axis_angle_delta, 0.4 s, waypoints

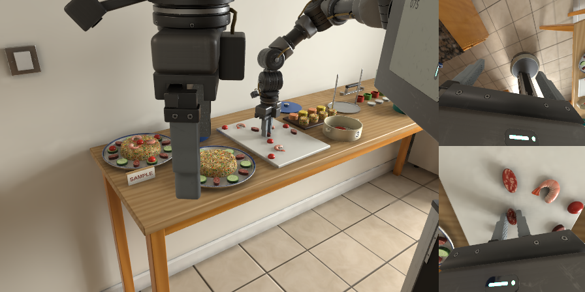R 348 -558 28, 0 -1 -100, -62 -78 0, 19. L 514 369 441, 0 0 -100, 0 -100 0, 110. Camera 477 669 604, 4 -89 -46, -100 -5 1

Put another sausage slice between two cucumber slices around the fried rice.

right position: 2.4 2.7 3.5; rotation: 0.07 0.00 1.00 6.8; gripper: 1.7
left position: 0.0 0.0 0.0
